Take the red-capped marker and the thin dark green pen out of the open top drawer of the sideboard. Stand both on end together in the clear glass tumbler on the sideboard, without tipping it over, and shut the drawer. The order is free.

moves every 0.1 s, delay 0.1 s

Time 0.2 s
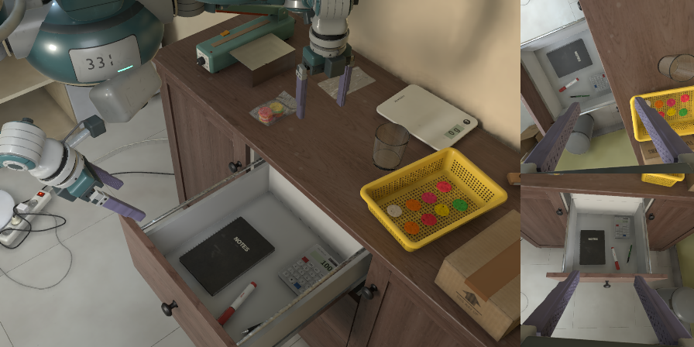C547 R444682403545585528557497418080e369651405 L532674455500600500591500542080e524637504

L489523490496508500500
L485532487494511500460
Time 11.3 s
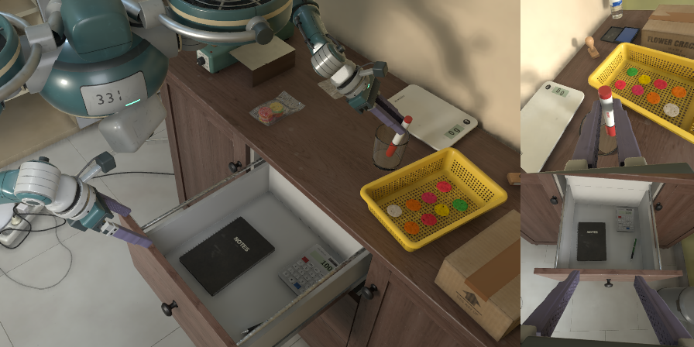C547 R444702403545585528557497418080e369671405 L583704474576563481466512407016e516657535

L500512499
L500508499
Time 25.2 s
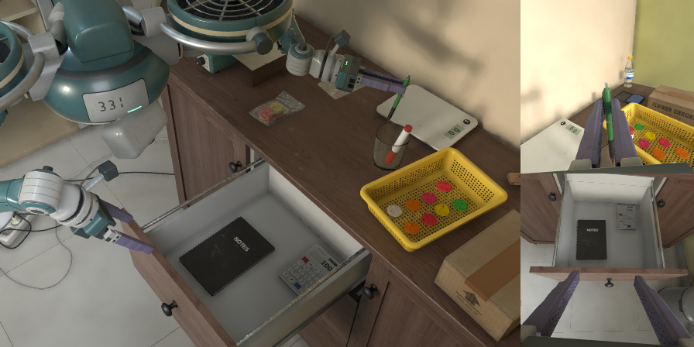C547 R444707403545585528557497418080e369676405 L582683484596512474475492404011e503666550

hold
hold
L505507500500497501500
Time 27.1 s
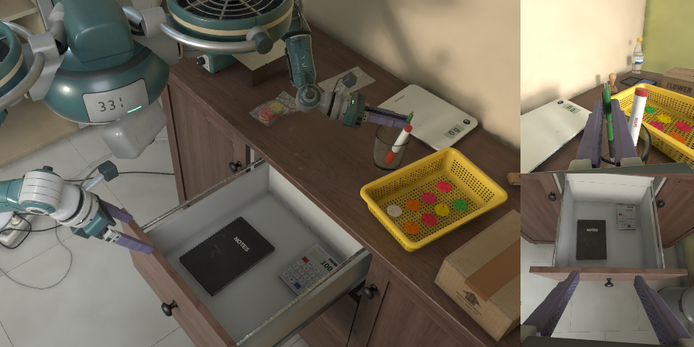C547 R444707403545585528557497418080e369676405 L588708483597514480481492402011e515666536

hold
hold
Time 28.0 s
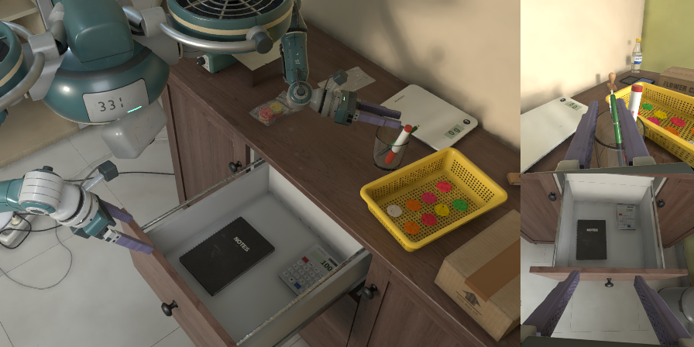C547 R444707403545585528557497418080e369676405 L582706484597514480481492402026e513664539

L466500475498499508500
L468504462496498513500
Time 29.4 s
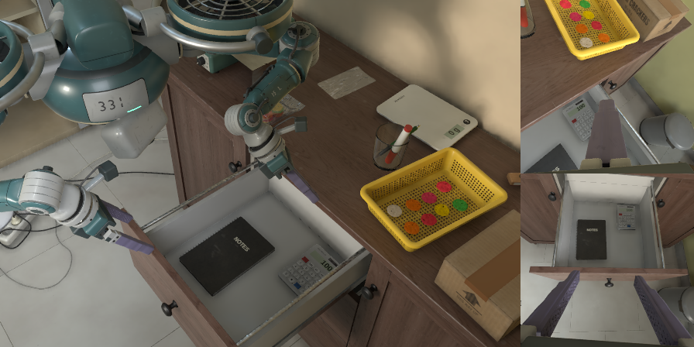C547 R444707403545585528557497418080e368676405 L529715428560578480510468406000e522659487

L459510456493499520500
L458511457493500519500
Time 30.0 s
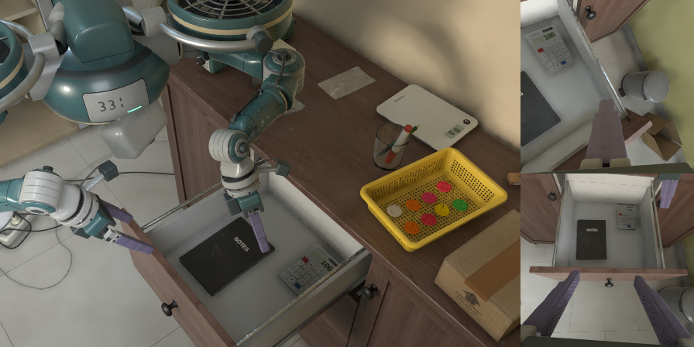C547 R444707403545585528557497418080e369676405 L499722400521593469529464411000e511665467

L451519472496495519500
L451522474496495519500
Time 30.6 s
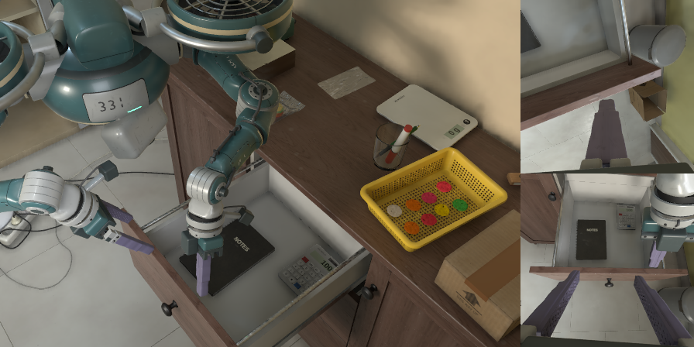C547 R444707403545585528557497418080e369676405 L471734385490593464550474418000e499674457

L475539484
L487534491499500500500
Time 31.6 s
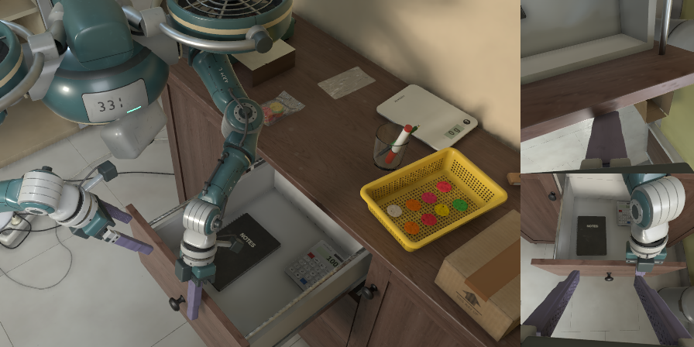C547 R444707403545585528557497418080e368676405 L468753385489592463555475420000e494683457

L546501538506496488500
L549501541506496488500
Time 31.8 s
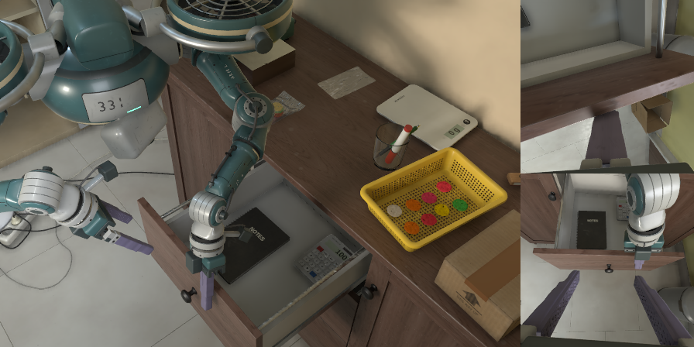C547 R444707403545585528557497418080e369676405 L476753391497594467554474420000e500682461

L549500541506496488500
L549500541507496487500
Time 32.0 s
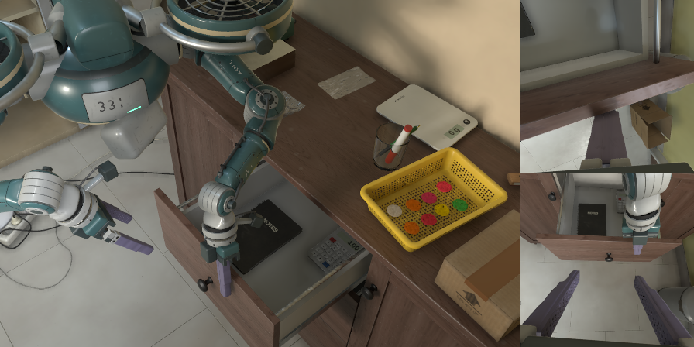C547 R444707403545585528557497418080e368676405 L486753399506595470554472421000e505681465

L548500541507496487500e519490521
L548500541507495487500
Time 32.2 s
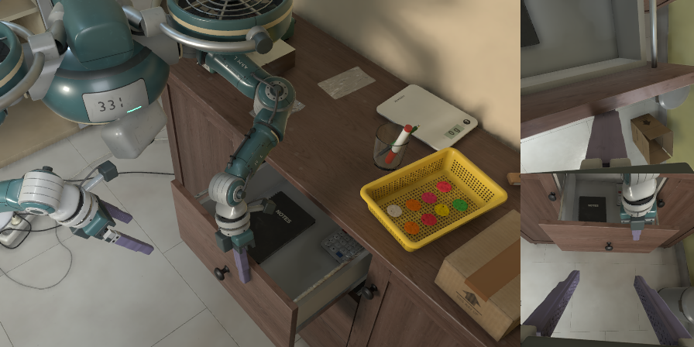C547 R444707403545585528557497418080e368676405 L496753408516596475554470421000e510679470

L549500541507495487500
L549500541507495486500
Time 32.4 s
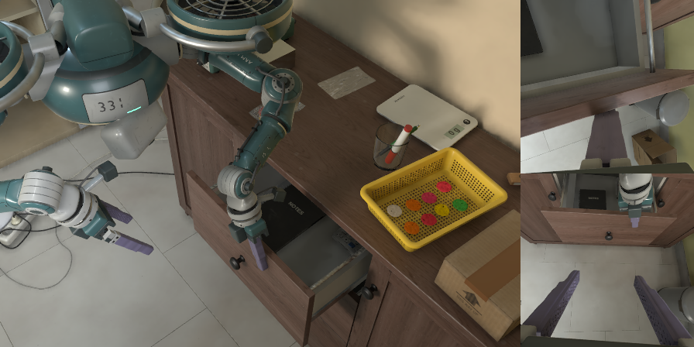C547 R444707403545585528557497418080e369676405 L506753416526595480554469422000e514677475

L549500541507495486500
L546500539507496487500
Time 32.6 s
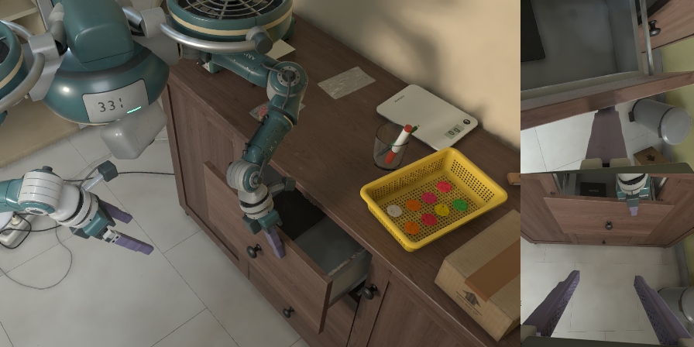C547 R444707403545585528557497418080e369676405 L516753424535592485553467422000e517676479

L543500536506496488500
L536500530505496490500
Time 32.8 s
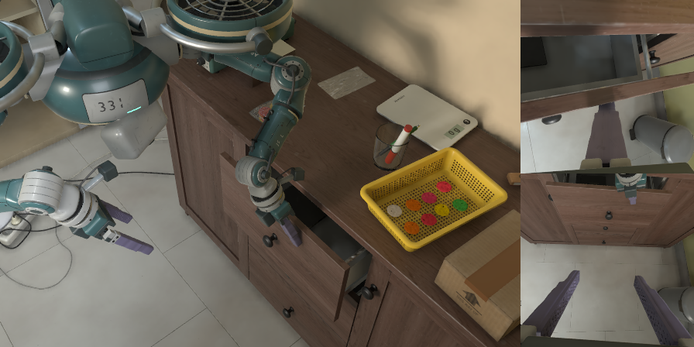C547 R444707403545585528557497418080e369676405 L526753432544589491552466422000e519676484

L530500525504497492500
L523500520504498494500e503496508
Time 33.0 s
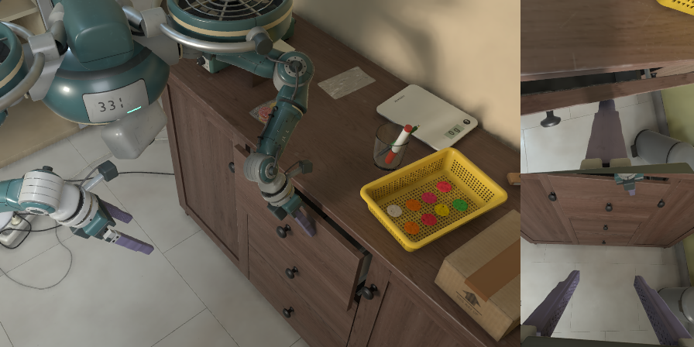C547 R444707403545585528557497418080e369676405 L534753439551586495552464422000e520676488

L519499516503499495500
L515499512
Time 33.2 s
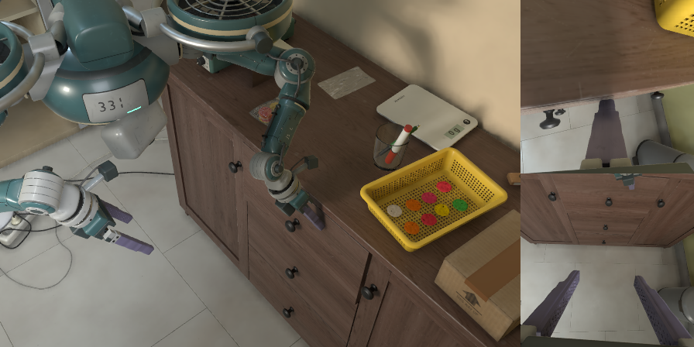C547 R444707403545585528557497418080e369676405 L539753443555583498552464422000e521675490

L514499512
L515500512
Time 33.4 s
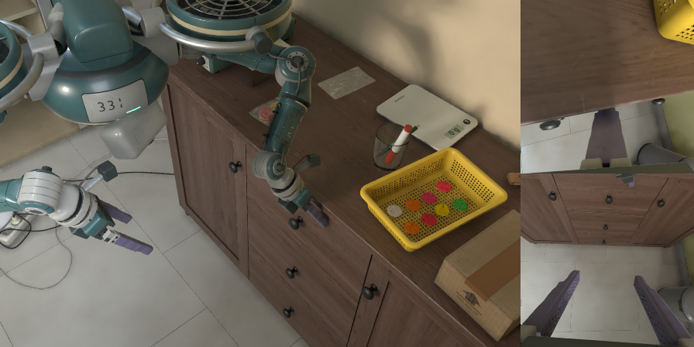C547 R443707402545585528557497418080e369676405 L540753444556583498551464422000e521675491

hold
hold
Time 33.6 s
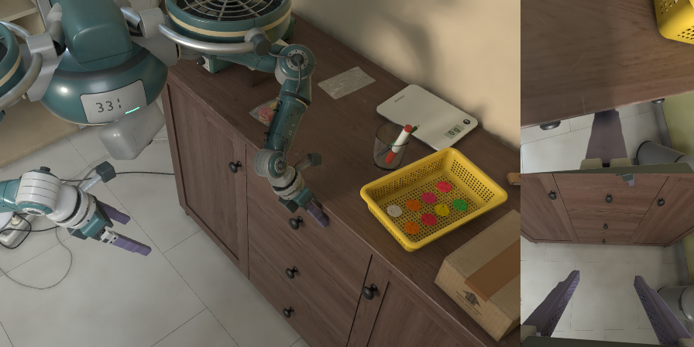C547 R443707402545585528557497418080e369676405 L540753444555583497550464422000e522674492

L510499508
L503498502502497497540
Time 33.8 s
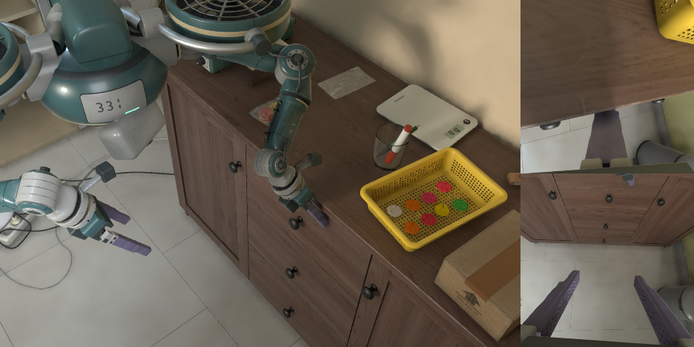C547 R443707402545585528557497418080e369676405 L540753444555583497551463422000e522674492

L493495494502498497540
L483492486502499498540
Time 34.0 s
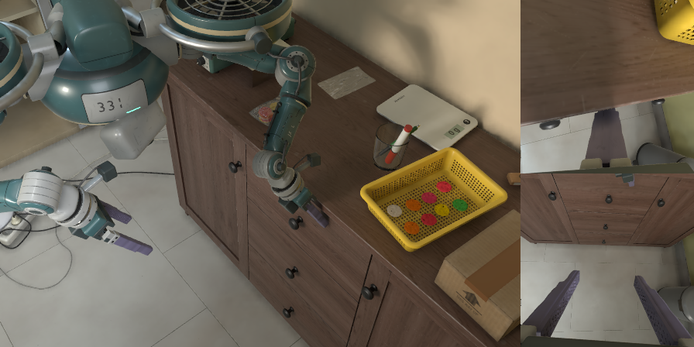C547 R444707403545585528557497418080e369676405 L540753444556583499551464422000e521675491

L475489479500500500540
L476486479500500500540
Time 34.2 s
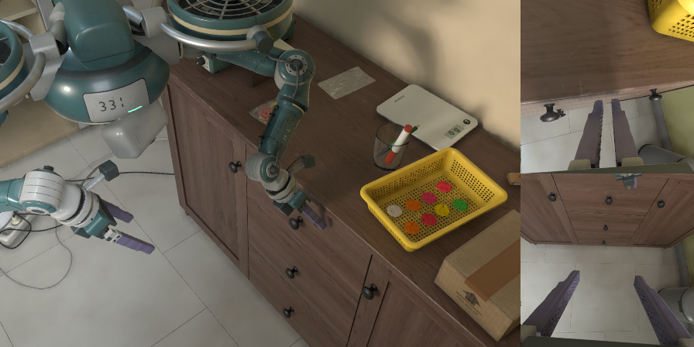C547 R444707403545585528557497418080e369676405 L536751441557582500551464422016e520675487

L483486485500500500540
L489489491500500500540
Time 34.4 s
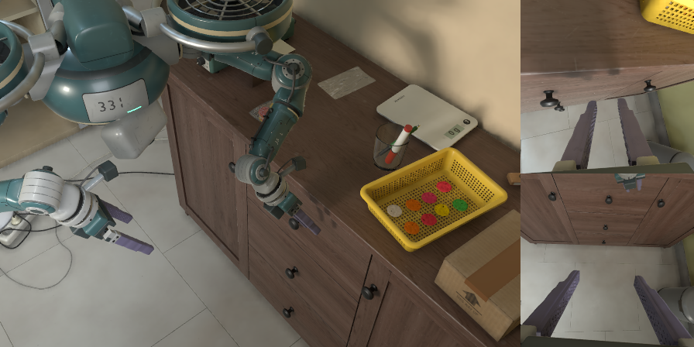C547 R444707403545585528557497418080e369676405 L531748437557582499551464422034e519675483

L495494496500500500540
L498498498500500500532
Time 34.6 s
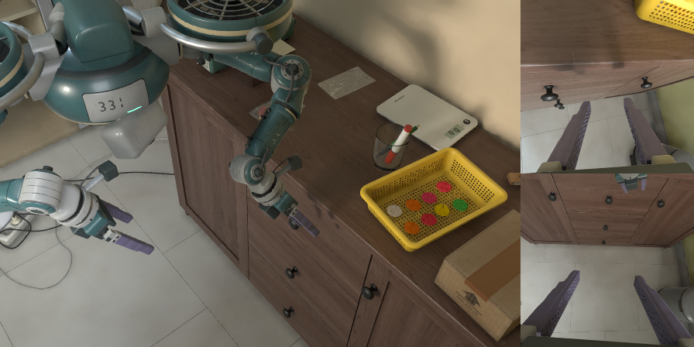C547 R444707403545585528557497418080e369676405 L530746435557582499551464422052e518675481

hold
hold
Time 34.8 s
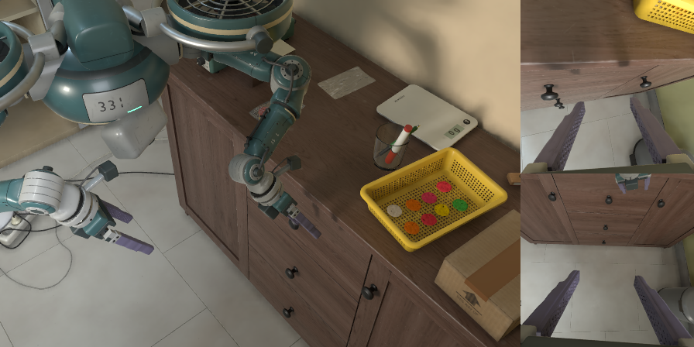C547 R444707403545585528557497418080e369676405 L529746435557582499551464422070e518674481

hold
hold
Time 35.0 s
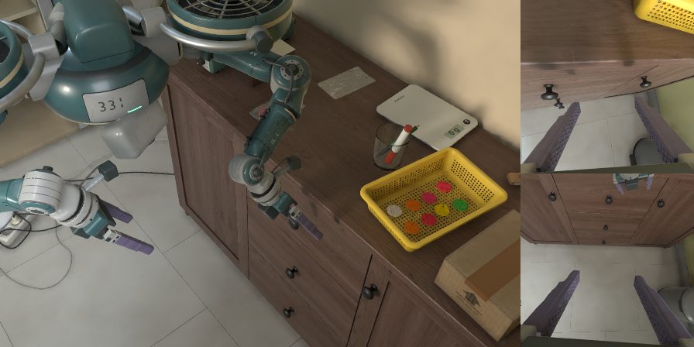C547 R444707403545585528557497418080e369676405 L529746435557582499551464422080e518674481

hold
hold
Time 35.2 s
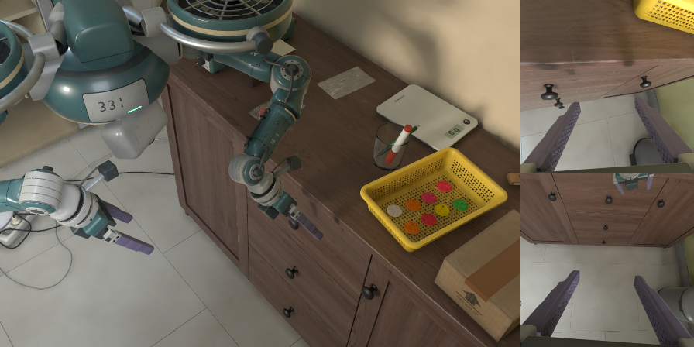C547 R444707403545585528557497418080e369676405 L529746435557582499551464422080e518674481

hold
hold
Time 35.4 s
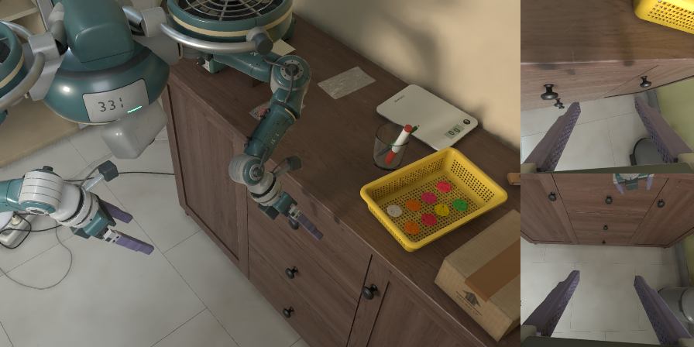C547 R444707403545585528557497418080e369676405 L529746435557582499551464422080e518674481

hold
hold
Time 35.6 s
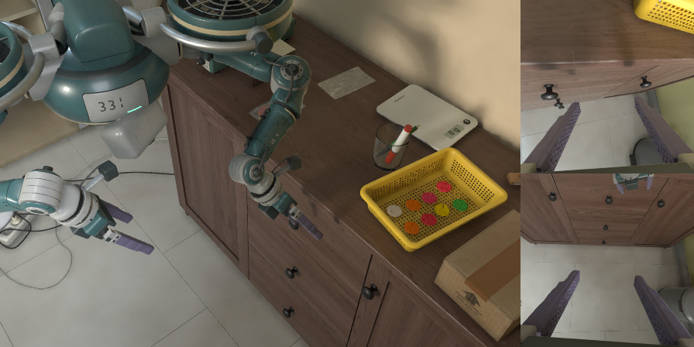C547 R444707403545585528557497418080e369676405 L529746435557582499551464422080e518674481

done
